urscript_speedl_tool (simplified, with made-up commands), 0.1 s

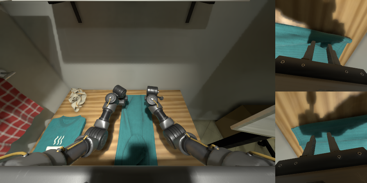R 101 686 467, 0 98 21, 1 21 -98, 34. L -125 686 466, 0 98 21, -1 -21 98, 34. Base. Head 0 49. Camera 767, 0 75 66, 100 0 0

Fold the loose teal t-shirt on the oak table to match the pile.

right: speedl(in_tool([0.000, 0.000, 0.000, 0.00, 0.00, 0.00]), a=5)
right: rq_move(176)
left: speedl(in_tool([0.000, 0.000, 0.000, 0.00, 0.00, 0.00]), a=5)
left: rq_move(176)
set_base([0.162, 0.000, 0.00])
set_head([0.00, 0.00])
